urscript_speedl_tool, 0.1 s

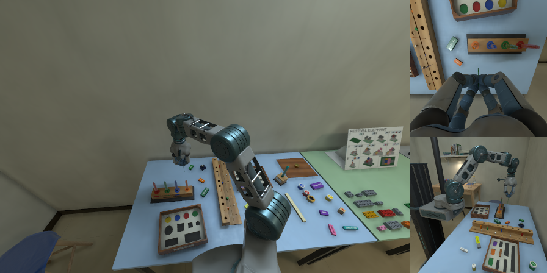R -126 591 523, 0 100 0, -76 0 65, 0, tips 0 -8 158, 8 0 157, 0 8 158, -9 0 158. Base. Camera 1569, 0 61 79, 100 0 0

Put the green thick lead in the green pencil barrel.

speedl(in_tool([0.225, 0.058, -0.049, 0.00, 0.00, 0.00]), a=5)
rq_move(255)
set_thumb([0.000, 0.000, 0.000])
set_index([0.000, 0.000, 0.000])
set_middle([0.000, 0.000, 0.000])
set_ring([0.000, 0.000, 0.000])
set_base([0.000, 0.000, 0.00])
